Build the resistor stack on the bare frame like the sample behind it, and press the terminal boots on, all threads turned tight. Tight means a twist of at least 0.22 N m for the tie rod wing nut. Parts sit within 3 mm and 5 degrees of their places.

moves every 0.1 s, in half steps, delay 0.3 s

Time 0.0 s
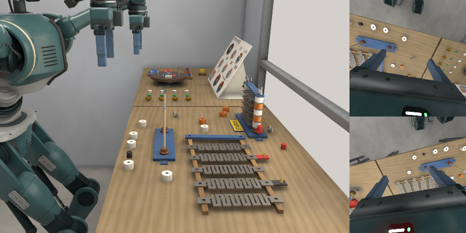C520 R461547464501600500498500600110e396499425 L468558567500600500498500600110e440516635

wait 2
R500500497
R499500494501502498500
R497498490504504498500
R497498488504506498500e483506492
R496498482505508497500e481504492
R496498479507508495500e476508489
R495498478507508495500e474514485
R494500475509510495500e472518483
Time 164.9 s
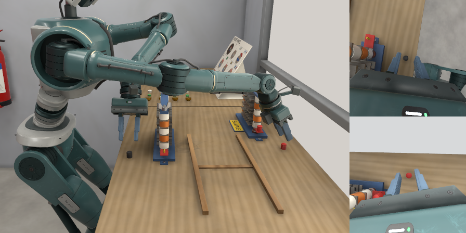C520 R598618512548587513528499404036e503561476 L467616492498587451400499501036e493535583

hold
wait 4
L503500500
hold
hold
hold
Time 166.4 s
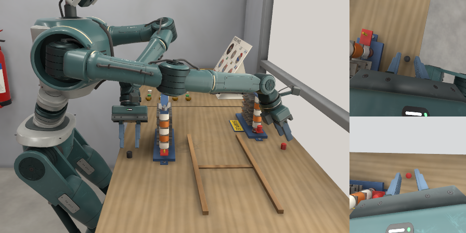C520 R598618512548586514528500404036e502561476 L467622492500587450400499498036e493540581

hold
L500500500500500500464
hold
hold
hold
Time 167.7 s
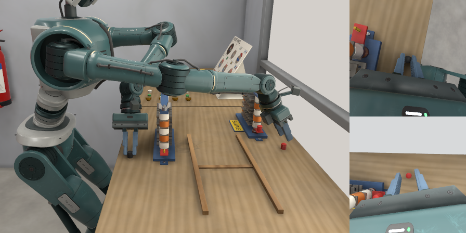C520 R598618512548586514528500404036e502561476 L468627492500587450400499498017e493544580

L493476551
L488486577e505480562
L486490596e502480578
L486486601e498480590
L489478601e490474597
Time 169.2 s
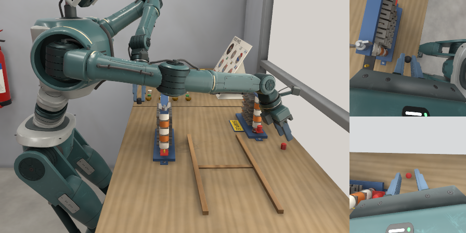C520 R598618512548586514528500404036e502561476 L472595541501586450400500497017e475513635

L561498535
L544502525
L523502513
hold
hold
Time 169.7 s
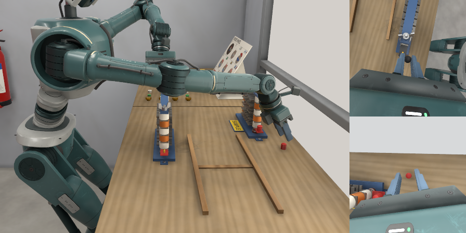C520 R598618512548586514528500404036e502561476 L491587553501586449400499498017e468522651

hold
hold
R499518502
R499536502
R497544500
R498536499
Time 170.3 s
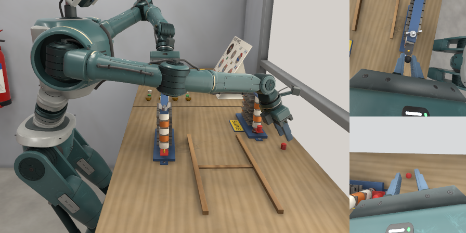C520 R598618512548586514528500404036e502561476 L494588555501586449400500497017e468523652

R500522500
hold
hold
R500498500500502500464
hold
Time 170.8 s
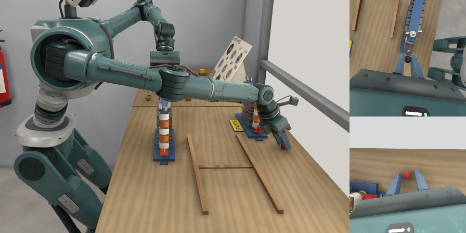C520 R598627512548586514528500404036e502566478 L494588555501586450400500497017e468523652

R500500500500500500500
hold
hold
hold
hold
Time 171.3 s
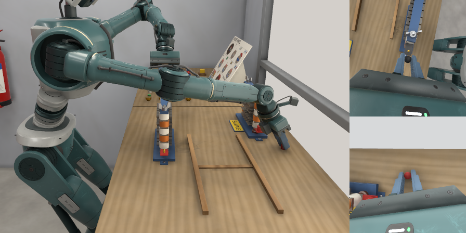C520 R598627512549586514528500404018e502565478 L494588555501586449400500498017e468523652

hold
R500498500
R497484498
R492470497500496500500
R478470493500490500500 L500500500
R461478488500486500500
R439486477500478500500
R420490473502470501500
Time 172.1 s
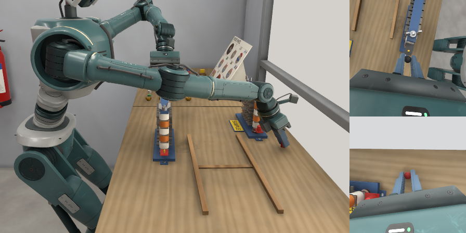C520 R597624512548586514529499404017e502564475 L494588555501586449400500498017e468523652

R408490468502466501500
R402490469502464501500
R402492469499462502500e445486408
R404492467499462502500
R404490467502462501500
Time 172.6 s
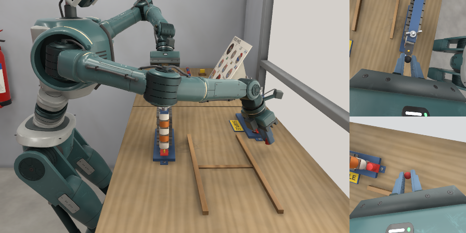C520 R580620506545586524549499413017e495561450 L494588555501586449400500498017e468523652

R401490468502462501500
R401492468500462500500
R402492469499462502500
R404492467500462503500
R404492467500462503500
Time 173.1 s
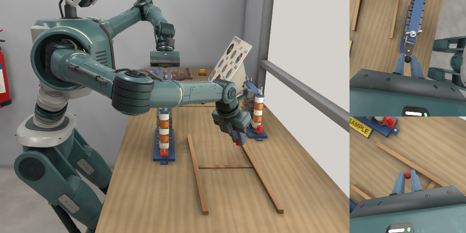C520 R554617498534586538575499434017e479559428 L494588555501586449400500498017e468523652

R402492466500462500500
R402490466500462500500
R404490467502462501500
R404492467500464503500
R408492468499466502500
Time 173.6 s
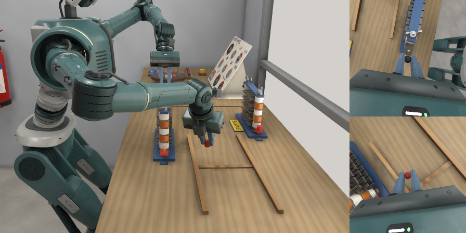C520 R528615489519587546593499463017e461557415 L494588555501586449400500498017e468523652

R418492471500468500500
R436494478502474501500
R456496485502482501500
R478498493500490500500
R492500497
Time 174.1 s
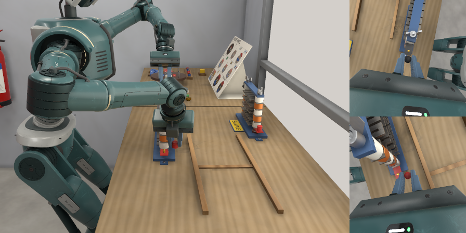C520 R503612481504587550600499493017e442553409 L494588555501586449400500498017e468523652

hold
hold
hold
R499506517 L499506482
R500512533 L499512466e526488467
R499514530 L500514467e525488469
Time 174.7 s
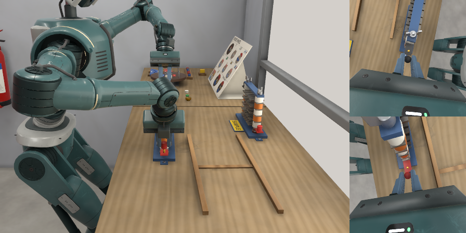C520 R497612479499586550600499502017e437552408 L494588555501586450400500497017e468523652

R500512520 L500512477e517494478
R499510512 L499512489e510502487
R499512504 L500514497e505504494
R500512500 L500512500
R501512498 L500510500
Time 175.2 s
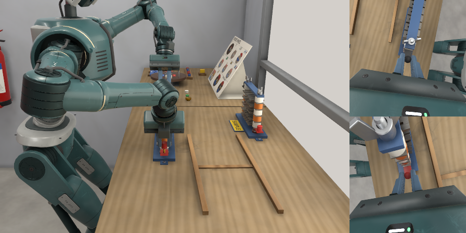C520 R497614484499586550600500502017e441553408 L493590549501586450400500498017e473521646

L500508500
R500502500499500502500
hold
hold
R500508500 L500508500
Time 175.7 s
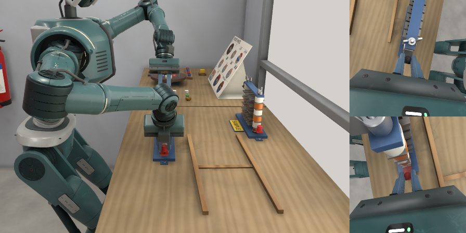C520 R497617485499586550600500502017e442554409 L493593548501586449400500497017e474522645

R500516500 L500516500
R500520500 L500520500
R498524499 L500524500
hold
R500522500
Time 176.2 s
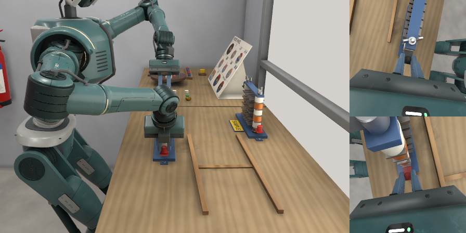C520 R497618485499587550600500502017e443555409 L493594548501586449400500498017e474523645

hold
hold
R500508500 L502510501
R500498500 L502498501
R500496500 L502496501
R500494500
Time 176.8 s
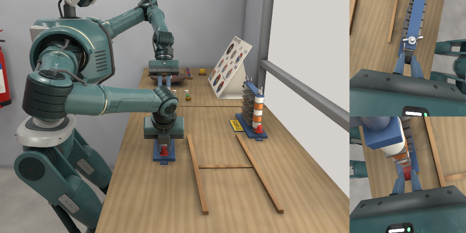C520 R497619485500586551600499502017e442555409 L493595548502585448400501497017e474523645

hold
hold
R500494500500500500519 L502494501500500500519
hold
hold
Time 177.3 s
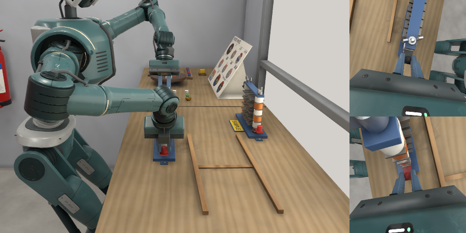C520 R497619485499587550600500502017e443555409 L493595548501586450400500498017e474523645

L500502500
hold
hold
hold
hold
R501496493 L499496507
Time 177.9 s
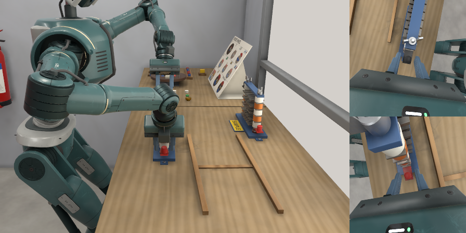C520 R497618485499587550600500502036e442555409 L493594549501586450400500498036e474523645

R502486481 L501486518
R506480464 L503484535
R513482444 L508494555
R520488426500500500530 L513508571500500500530e456524552
R525492413 L519518586e448532556
R526494411 L519522592e444536555
R526496416 L519522589
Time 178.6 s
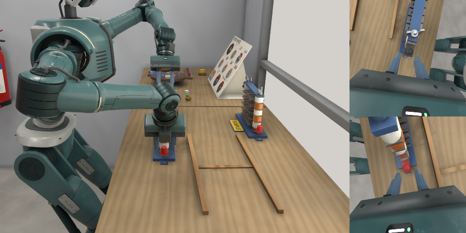C520 R498615478499587550600500502036e438553408 L494592556501586449400500498036e469525652

R520496429 L516518576
R514498447500500500500 L512512556
R510500467 L507508533
R504500485
L502500504
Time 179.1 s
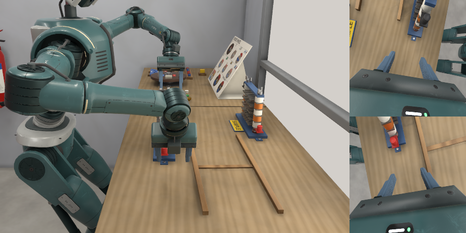C520 R504613457499587550600500502066e434551407 L499596576501586449400500498066e455534665

R500500500
hold
hold
hold
hold
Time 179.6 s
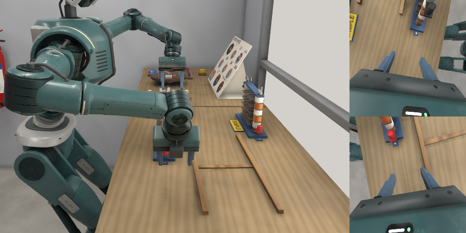C520 R505613451499587550600500502066e434551407 L500597582501586449400500498066e453536667

hold
hold
hold
hold
hold
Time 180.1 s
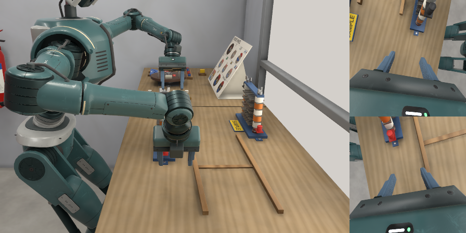C520 R505613451499587550600500502066e434551407 L501597582501586449400500498066e453536667

hold
hold
hold
hold
hold
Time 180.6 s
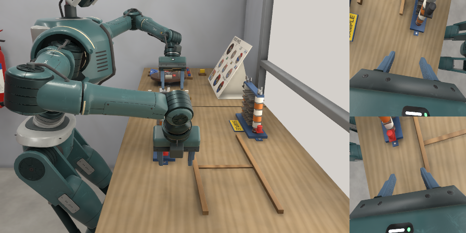C520 R505613451499587550600500502066e434551407 L501597582501586449400500498066e453536667

done
